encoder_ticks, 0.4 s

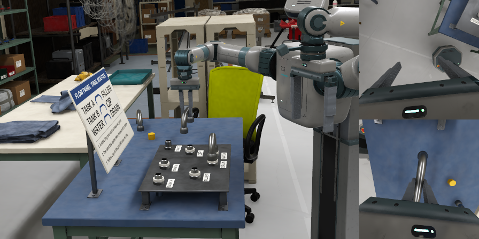R joints 97 85 -92 132 -86 93 -12, 395 -443 131, 0 0 -100, 85 -53 0, 24. L joints 2 117 12 106 120 -94 20, 423 529 350, 0 0 -100, 0 -100 0, 128. Torso joints 698. Base. Camera 1170 1548 725, -33 -90 -28, -93 36 -5
3152,3017,998,3544,1065,3110,1914,24,2067,3384,2185,3256,3416,973,2275,128,698,0,0,2048

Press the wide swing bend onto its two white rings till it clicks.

3231,2830,981,3524,1135,3113,2162,0,2070,3383,2184,3256,3416,972,2275,128,697,0,0,2048
